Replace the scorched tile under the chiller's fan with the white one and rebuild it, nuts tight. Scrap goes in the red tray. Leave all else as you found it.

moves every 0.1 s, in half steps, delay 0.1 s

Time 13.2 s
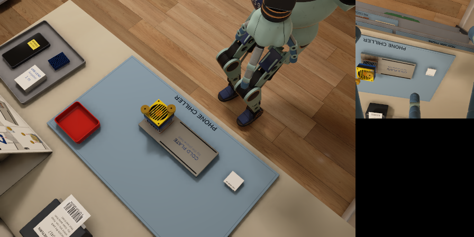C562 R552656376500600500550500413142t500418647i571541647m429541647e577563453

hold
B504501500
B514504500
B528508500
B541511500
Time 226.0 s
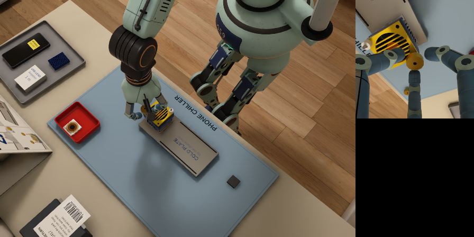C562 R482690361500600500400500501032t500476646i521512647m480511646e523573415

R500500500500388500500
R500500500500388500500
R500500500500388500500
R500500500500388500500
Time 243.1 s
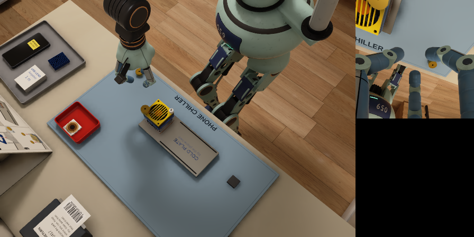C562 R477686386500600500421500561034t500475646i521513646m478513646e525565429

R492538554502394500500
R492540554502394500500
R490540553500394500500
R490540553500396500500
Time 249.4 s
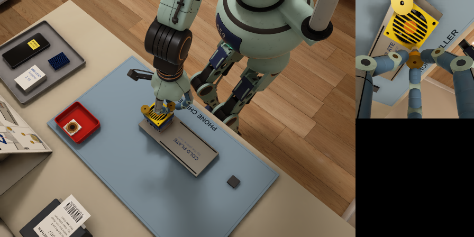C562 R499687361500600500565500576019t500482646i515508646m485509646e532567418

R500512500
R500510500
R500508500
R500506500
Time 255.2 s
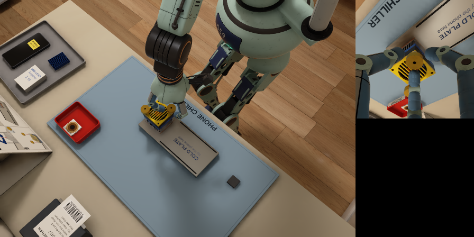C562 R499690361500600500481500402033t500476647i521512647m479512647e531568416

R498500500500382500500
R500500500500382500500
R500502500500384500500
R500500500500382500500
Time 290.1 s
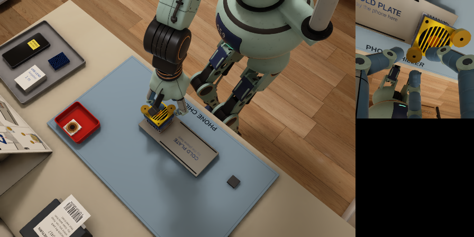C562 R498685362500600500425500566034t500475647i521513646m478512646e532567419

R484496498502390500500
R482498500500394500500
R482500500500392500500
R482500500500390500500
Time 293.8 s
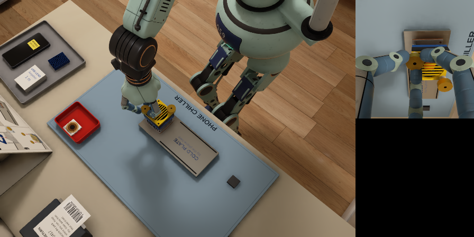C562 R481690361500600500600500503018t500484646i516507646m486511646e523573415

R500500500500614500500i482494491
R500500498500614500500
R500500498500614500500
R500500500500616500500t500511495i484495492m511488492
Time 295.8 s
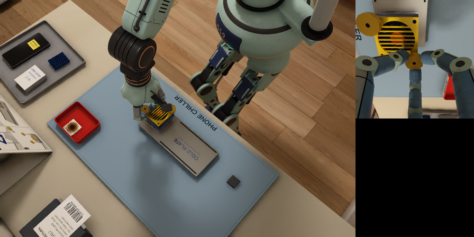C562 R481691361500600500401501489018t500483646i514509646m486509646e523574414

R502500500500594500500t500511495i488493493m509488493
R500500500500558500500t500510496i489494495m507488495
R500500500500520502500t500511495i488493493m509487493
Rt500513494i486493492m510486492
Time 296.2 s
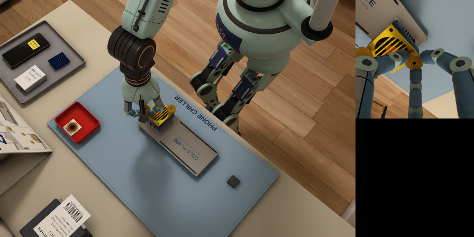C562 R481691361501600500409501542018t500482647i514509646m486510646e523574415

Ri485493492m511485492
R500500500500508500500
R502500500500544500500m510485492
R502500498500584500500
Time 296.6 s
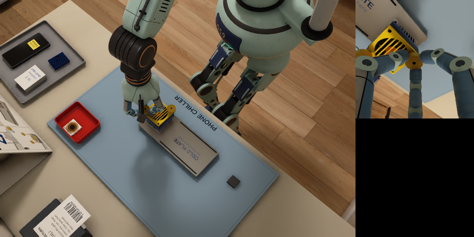C562 R481691361500600500412500548018t500482647i514509646m487510646e523574415

R500500498500600500500
R500500498500596500500
R500500498500560500500
R500500498500522500500
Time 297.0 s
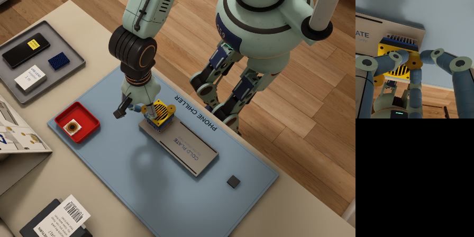C562 R481691361500600500462500592018t500482647i514509646m487510646e523574415

hold
Ri486492492m509484491
R500500498500508500500
R500500498500544500500
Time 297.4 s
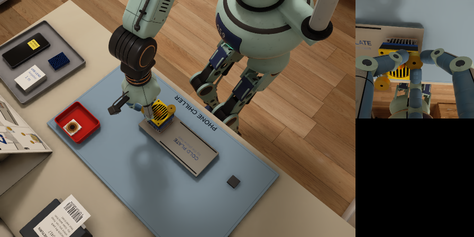C562 R481691362500600500467500594018t500482647i514508646m486510646e523574415

R500500498500582500500
R500500498500600500500
R498500498500596500500i485494492m508482492
R498500500500560500500
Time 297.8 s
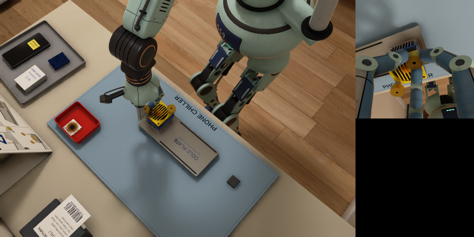C562 R482691361500600500525500597018t500482647i517506646m485506645e523574415

Rt500513494i481497492m511488493
R500500500500504500500i482499492m512488492
hold
Rt500510495i488497494m510491494
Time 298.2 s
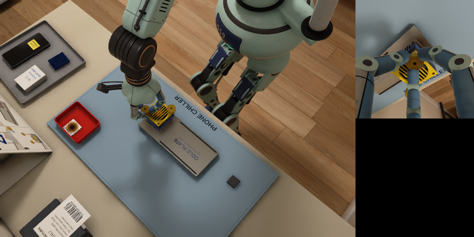C562 R481691361500600500542500591018t500483646i516504645m484507646e523574415

Rt500503499i495500499m503496499
R500500500500492500500t500499500i501501500m499500500
R500500500500450500500t500497500i502502500m497501500
R500500500500406500500t500495500i504503500m495502500
R500500500500388500500t500494500i504505500m495504500
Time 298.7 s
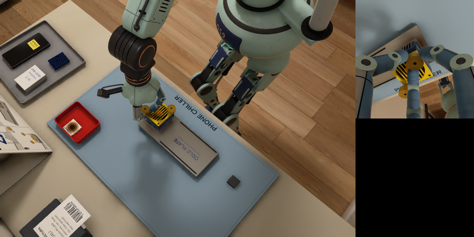C562 R481691361500600500506500600024t500480647i519506646m481508646e523574415

R500500500500384500500i503506501m497504501
R500500500500384500500
R500500500500384500500i500503500m500501500
R500500500500382500500
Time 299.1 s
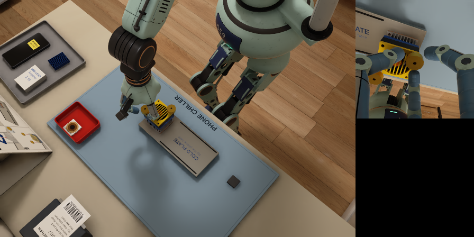C562 R481691361500600500426500568033t500475647i522511647m478512647e523574415

R500500500500382500500i500501500m501500500
R500500500500382500500
R500500500500384500500
R500500500500384500500
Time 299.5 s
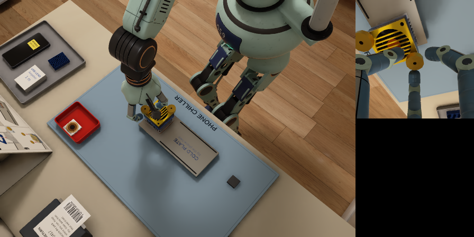C562 R481691361500600500401500485033t500475647i521512646m479512647e523574415

R500500500500382500500
R500500500500384500500
R500500500500390500500
R500500500500432500500
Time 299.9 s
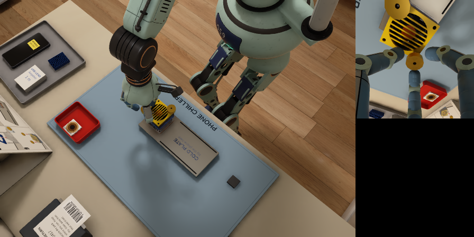C562 R481691361500600500448500414033t500475647i521512646m479512647e523574415

hold
hold
R500500500500500500500
hold
hold
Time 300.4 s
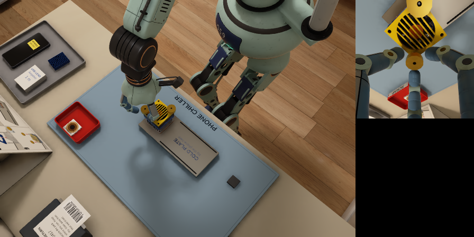C562 R481691361500600500457500410033t500475647i521512646m479512647e523574415

Rt500505500i496498500m505498500
hold
R500500500500502500500t500505500i496498500m505497500
Rt500505500i496498500m505497500
Rt500505500i496498500m505497500
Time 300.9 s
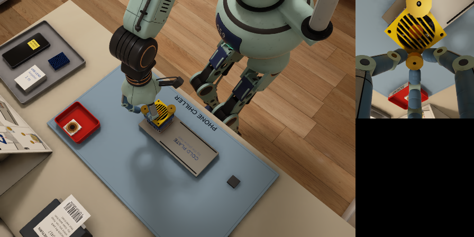C562 R481691361500600500456500410022t500481647i517510647m484509647e523574415

R500500500500508500500t500501500i496498500m501500500
R500500500500544500500t500504498i496498498m505497497
R500500500500584498500t500509495i490494494m511493493
R500500500500600498500t500514493i485491491m516488490
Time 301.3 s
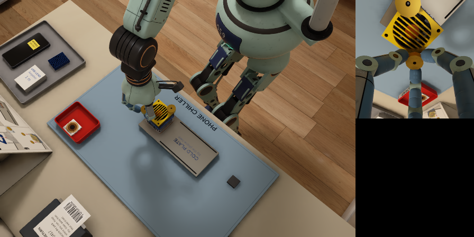C562 R481691361500600500430500429020t500482647i516508646m486511647e523574415

R500500500500596500500i484492491m515486490
R500500498500560502500i483495492m512484491
R500500498500522500500t500511495i484499493m509485493
R500498500t500510496i486503495m508485494
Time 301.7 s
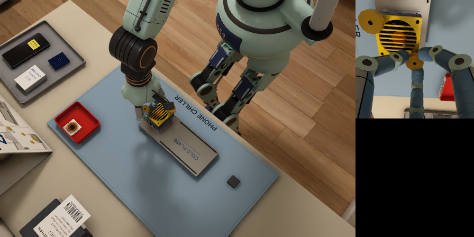C562 R481691361500600500405500468018t500483646i516504646m488512646e523574414

Rt500511495i484502494m509483492
Rt500512494i482502493m511482491
Rt500513494i481501492m512481490
R500500500500524500500i481502492
R500500500500566500500m512482490
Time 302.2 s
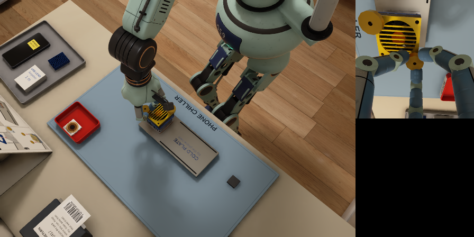C562 R482691361500600500403500474017t500483646i516504646m487511647e523574414

R500498500500594500500
R498500502500602500500i480505492m511479490
R498500502500582502500
R502500502500540500500i485501494m508476490
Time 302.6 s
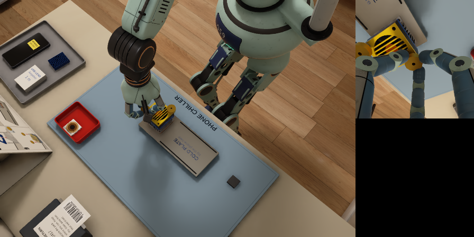C562 R481691361500600500408500540017t500482647i510511644m490513646e523574414

Ri491497496
R504500501500502500500i496493498
hold
Ri496492497
Rt500508497i498496499m504489496
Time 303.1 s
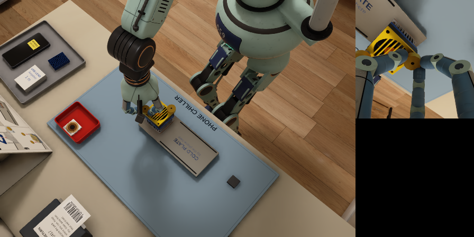C562 R481691361500600500410500544017t500481647i508512644m491513646e523574415

Rt500501500i499500500m500501500
Rt500498500i501502500m498501500
R504500501t500496499i503502499m495501500
Rt500490499i511503500m487503500
Rt500479500i526510501m475510500
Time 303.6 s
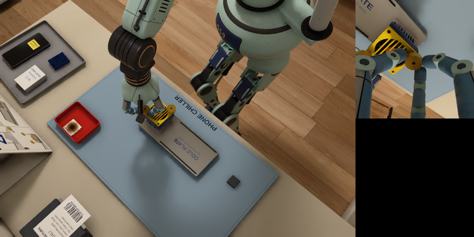C562 R481691361500600500410500544027t500476647i512515644m486516646e523574415

Rt500476500i531511502m471510500
Ri523508501m479506500
hold
Ri504500500
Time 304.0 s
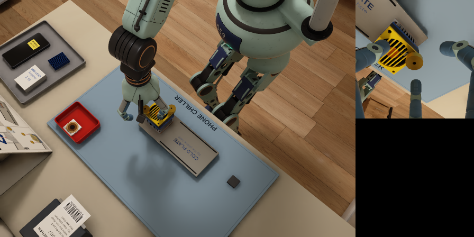C562 R481691361500600500410500544078t500453647i540525646m460524646e523574415

hold
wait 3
R500494500
R500484500
R500472500
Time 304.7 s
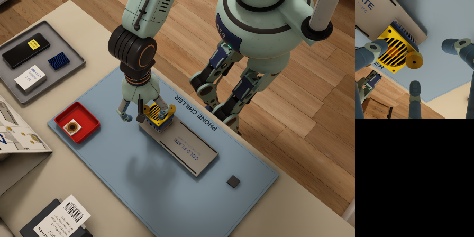C562 R481689361500600500410500544080t500452647i542524646m459524646e523573415

R502462498
R504448493
R508436483
R515426473
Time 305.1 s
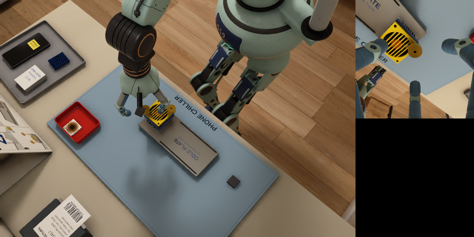C562 R482678360500600500410500544080t500452647i542524646m459524646e527569418

R518422465
R518426465
R518434467
R515446473
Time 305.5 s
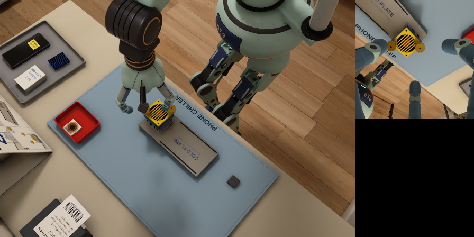C562 R486662352500600500410500544080t500452647i542524646m459524646e531567419

R511460480
R507474487
hold
hold
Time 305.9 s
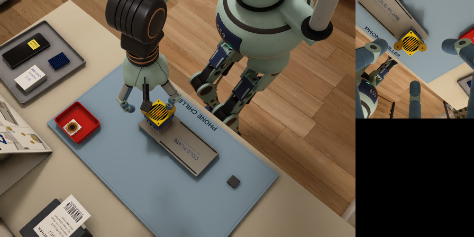C562 R488655349500600500410500544080t500452647i542524646m459524646e532566419

hold
hold
hold
hold
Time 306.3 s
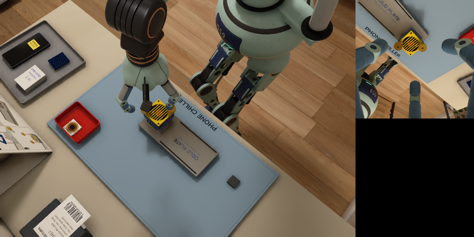C562 R488656349500600500410500544080t500452647i542524646m459524646e532566419

hold
hold
hold
hold
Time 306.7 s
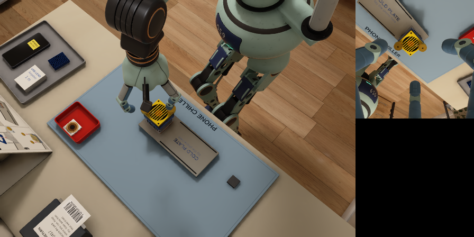C562 R488656349500600500410500544080t500452647i542524646m459524646e532566419

done
